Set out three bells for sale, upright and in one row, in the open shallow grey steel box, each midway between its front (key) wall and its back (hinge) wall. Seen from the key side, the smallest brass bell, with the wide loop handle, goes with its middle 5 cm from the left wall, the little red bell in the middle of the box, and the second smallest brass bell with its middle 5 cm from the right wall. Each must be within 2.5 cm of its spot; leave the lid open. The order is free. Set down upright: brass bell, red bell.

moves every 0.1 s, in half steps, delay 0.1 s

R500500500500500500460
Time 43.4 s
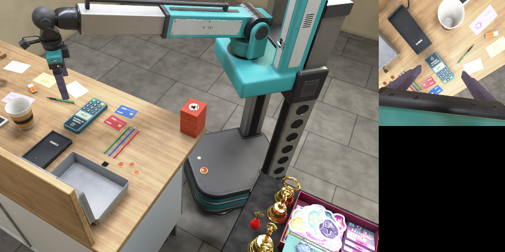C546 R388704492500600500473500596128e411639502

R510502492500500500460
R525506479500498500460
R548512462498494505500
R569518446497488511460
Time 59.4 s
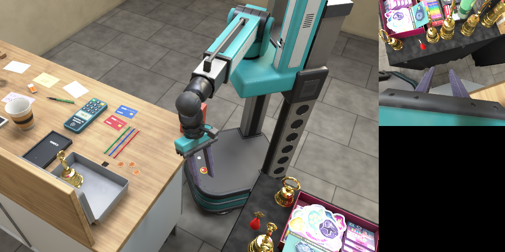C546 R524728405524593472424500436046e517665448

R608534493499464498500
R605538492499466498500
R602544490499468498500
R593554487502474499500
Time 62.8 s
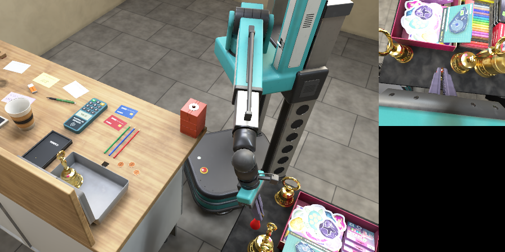C546 R569768395532593481450500414007e550698433

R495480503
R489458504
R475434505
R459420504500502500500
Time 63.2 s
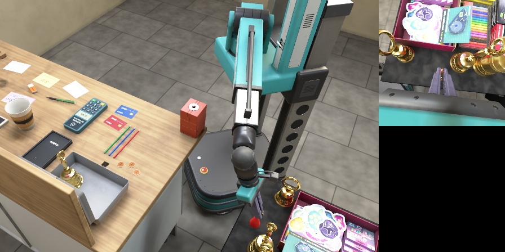C546 R568762395532593481450500414009e548691433

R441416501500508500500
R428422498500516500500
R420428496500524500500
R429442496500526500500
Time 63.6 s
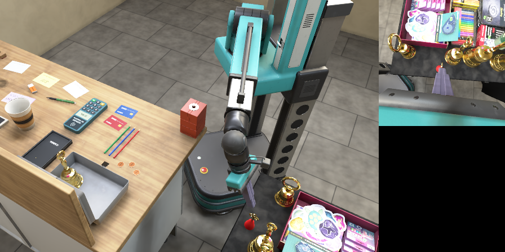C546 R555745396531593478443500418000e537677436

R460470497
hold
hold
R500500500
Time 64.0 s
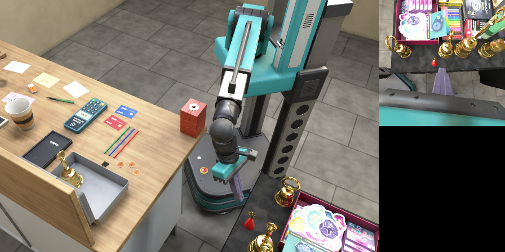C546 R547739395529593475435500424000e534674437

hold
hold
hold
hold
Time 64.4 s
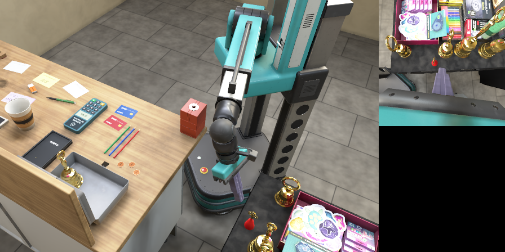C546 R547739395529593475435500424000e534674437

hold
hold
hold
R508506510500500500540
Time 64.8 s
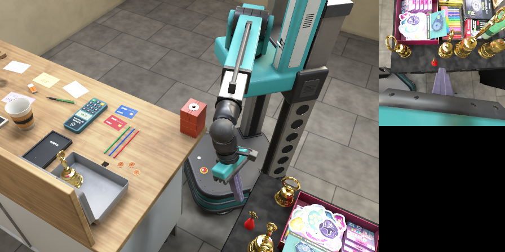C546 R547739395529593475436500424000e534674437

R517516518502498499540
R526530527500496500540
R532540528500496500540
R528538519500496500538
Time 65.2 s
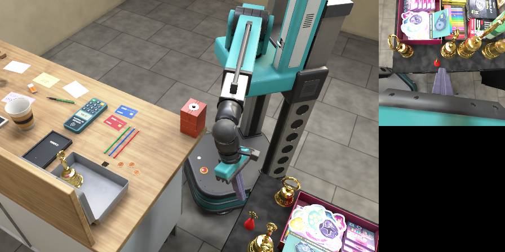C546 R551744399529593476437500422019e538679441

R522530506
R511518499
hold
hold
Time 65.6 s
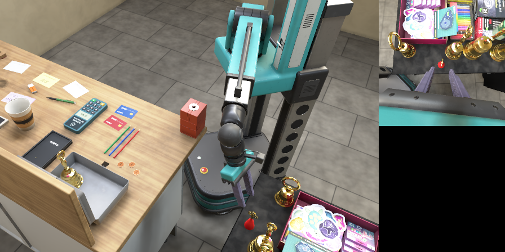C546 R555749401529593477438500422046e540682442

hold
hold
R505514497
R513530491
R523548483
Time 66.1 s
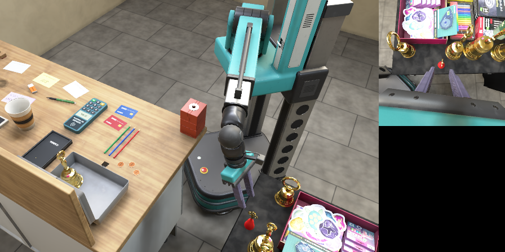C546 R557752400529593477438500422046e541685441

R527558478
R527558478
R523550483
R517538486
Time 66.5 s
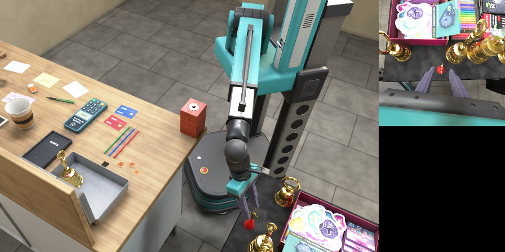C546 R562764396529593477438500422046e545695436

R513528491
R506514494
hold
hold
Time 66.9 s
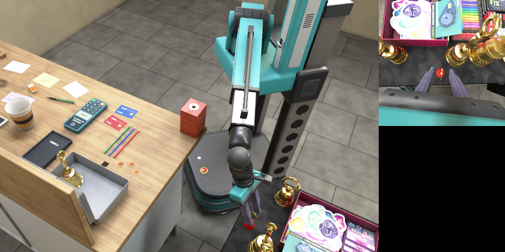C546 R564768394529593477438500422046e547698435

R500500500500500500460
R500500500500500500460
R500500500500500500460
hold
R500500500500500500468
hold
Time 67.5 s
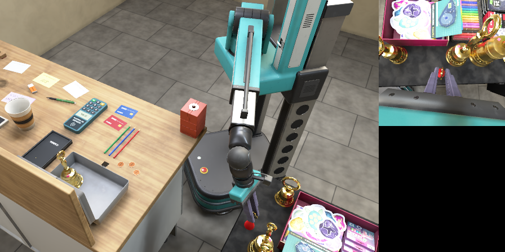C546 R564768394529593477438500422008e547698435

hold
hold
hold
R498496501
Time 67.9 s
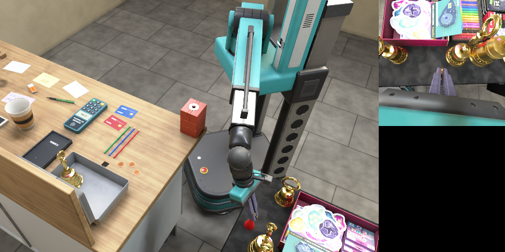C546 R564768394529593477438500422007e547698435

R495480503
R489458506
R473432506500502500500
R456416504500504500500
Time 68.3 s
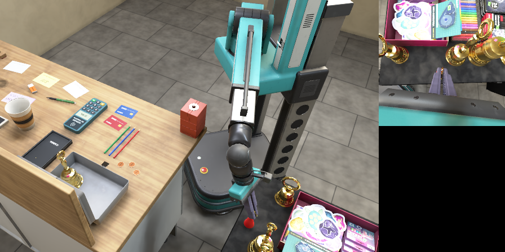C546 R562762395529593477438500422007e545691436

R437412503500510500500
R425418500500518500500
R417424498500526500500
R412428494500532500500
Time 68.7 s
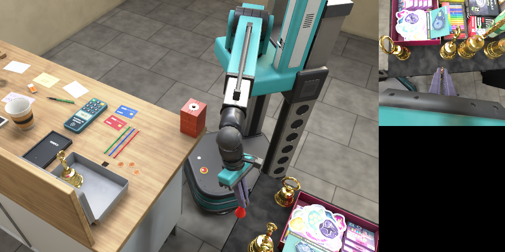C546 R548744395527593474430500428007e534676438

R408432494500536500500
R405436493500536500500
R403440494500536500500
R401444495500536500500
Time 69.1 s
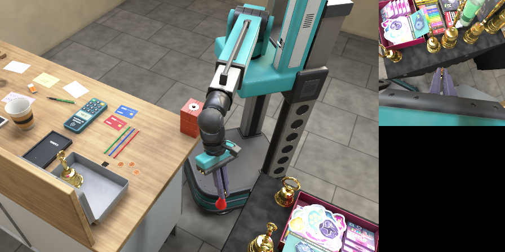C546 R528729394520593468414500448007e521665441

R396448498501536502500
R394452499501534502500
R391460501500536500500
R390464504500536500500
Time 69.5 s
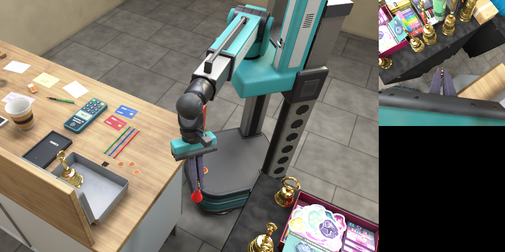C546 R506719394511593464404500472007e507656442

R389470506498536501500
R387474507499536503500
R386478508501536502500
R385482511500536500500
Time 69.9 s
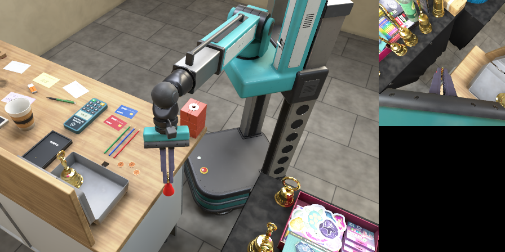C546 R483712395501593462400500499007e493651443

R385488511500536500500
R386490513501536502500
R384492514501536502500
R385494515498534501500
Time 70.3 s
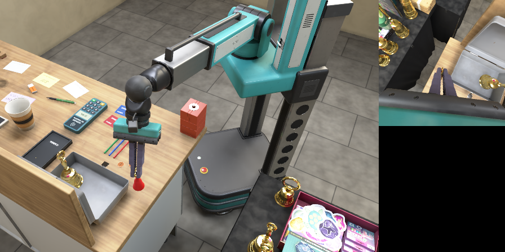C546 R458710398491593464403501525007e477648443

R384498518498532501500
R386502517501530502500
R390504515501522502500
R397504516501512502500
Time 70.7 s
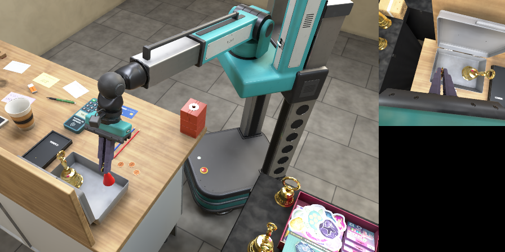C546 R434710402483593467411500546007e459649444

R416502514
R441500510
R471500505
hold
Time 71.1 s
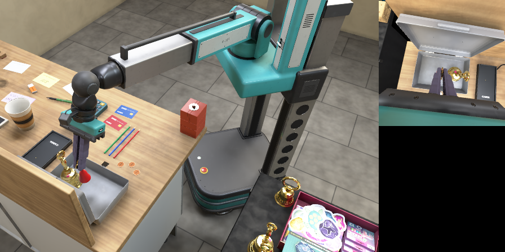C546 R418710404482593468413500549007e448649444

hold
R500498500500502500500
R500498500
hold
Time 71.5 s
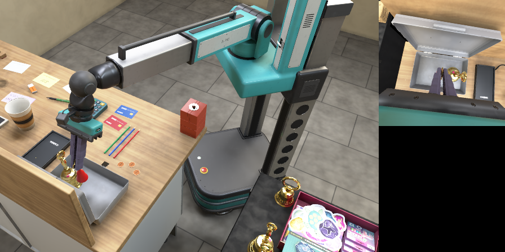C546 R417710404481593468413500550007e448649444

hold
hold
R500500500
hold
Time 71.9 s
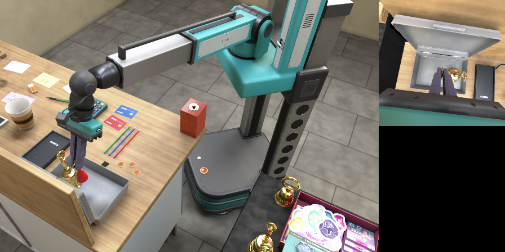C546 R418710404481593468413500550007e448649444

hold
hold
R500520500
R500542500
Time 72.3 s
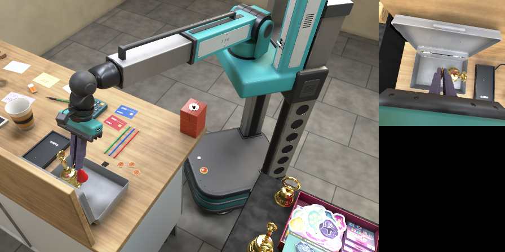C546 R418711404481593468413500550007e448650444

R500558500
R500564500
R500554500
R500542500
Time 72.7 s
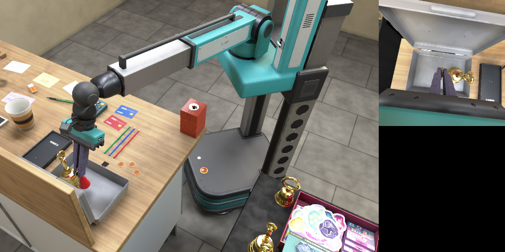C546 R418723404481593468413500550007e448661445

R501530502
R501522502
R500512500
hold
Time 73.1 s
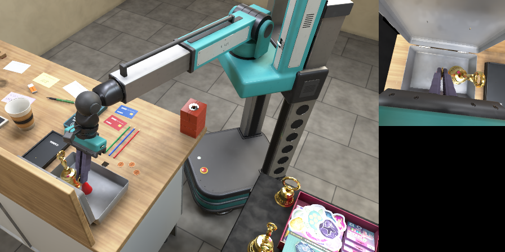C546 R418729404481593468413500550007e448665445

hold
R500502500500500500539
hold
hold
hold
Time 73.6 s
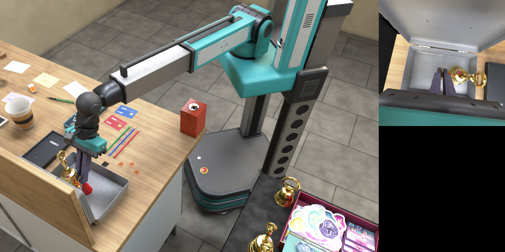C546 R418729404481593468413500550022e448666445

hold
R500498500
hold
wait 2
R509486511
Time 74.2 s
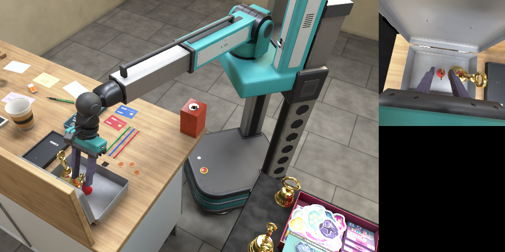C546 R418729404481593468413500550046e448665445

R521470525
R548458537500498500500
R575458541
R597468531500492500500
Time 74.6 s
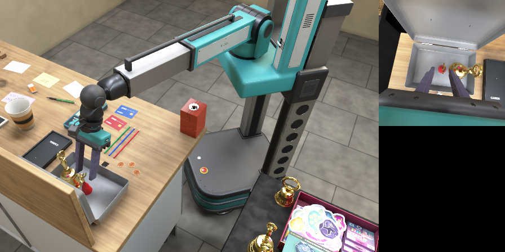C546 R425723410481593468413500549046e458659452

R608482518502486499500
R614496508502478499500
R617502502504472498500
R618508499504468498500
